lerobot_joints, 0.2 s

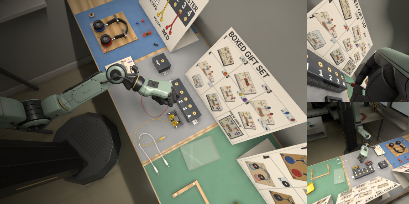R joints 21 7 95 -57 -57 37, 561 -368 889, -2 -61 -79, 58 -65 49, 0, tips 23 43 129, 25 63 131, 8 53 76, -14 52 68. Torso joints 667. Camera 367 -433 1532, 22 19 -96, 67 -75 0
{"j1.pos": 21.4, "j2.pos": 6.7, "j3.pos": 95.3, "j4.pos": -56.7, "j5.pos": -56.5, "j6.pos": 37.3, "grip.pos": 0, "thumb_x.pos": 22.5, "thumb_y.pos": 43.1, "thumb_z.pos": 128.7, "index_x.pos": 25.0, "index_y.pos": 63.1, "index_z.pos": 130.8, "middle_x.pos": 8.0, "middle_y.pos": 53.5, "middle_z.pos": 76.4, "ring_x.pos": -13.6, "ring_y.pos": 51.8, "ring_z.pos": 67.6, "t1.pos": 667.2}

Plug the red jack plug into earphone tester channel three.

{"j1.pos": 21.7, "j2.pos": 9.3, "j3.pos": 92.0, "j4.pos": -58.0, "j5.pos": -55.0, "j6.pos": 30.2, "grip.pos": 0, "thumb_x.pos": 23.5, "thumb_y.pos": 50.1, "thumb_z.pos": 125.7, "index_x.pos": 26.0, "index_y.pos": 57.1, "index_z.pos": 127.8, "middle_x.pos": 8.0, "middle_y.pos": 54.5, "middle_z.pos": 75.4, "ring_x.pos": -13.6, "ring_y.pos": 51.8, "ring_z.pos": 67.5, "t1.pos": 667.2}
